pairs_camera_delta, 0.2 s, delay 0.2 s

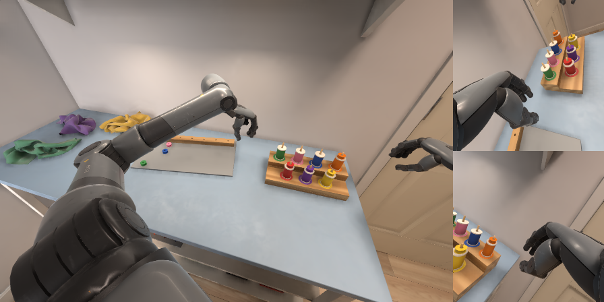R 526 28 540, -18 36 91, 7 -92 38, 23, tips 17 27 123, 25 66 125, 6 66 125, -14 67 121. L 70 -61 678, 3 77 64, -87 33 -36, 35, tips 16 -21 124, 26 -73 125, 6 -73 125, -13 -40 67. Base. Head 41 40. Camera 548, 0 -77 -64

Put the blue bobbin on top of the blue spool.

R: position x=+0 y=+0 z=+0 rotation rx=+0.0 ry=+0.1 rz=+0.0 grip=+1 thumb thumb_x=+0 thumb_y=+0 thumb_z=+0 index index_x=+0 index_y=+0 index_z=+0 middle middle_x=+0 middle_y=+0 middle_z=+0 ring ring_x=-1 ring_y=+0 ring_z=+0 | L: position x=-97 y=-3 z=+26 rotation rx=-0.2 ry=+0.2 rz=+0.8 grip=+1 thumb thumb_x=+0 thumb_y=+1 thumb_z=+0 index index_x=+0 index_y=+0 index_z=+0 middle middle_x=+0 middle_y=+0 middle_z=+0 ring ring_x=+0 ring_y=+0 ring_z=+0 | base forward=+0 left=+0 turn_left=+0.0 | head pan=-0.1 tilt=+0.0
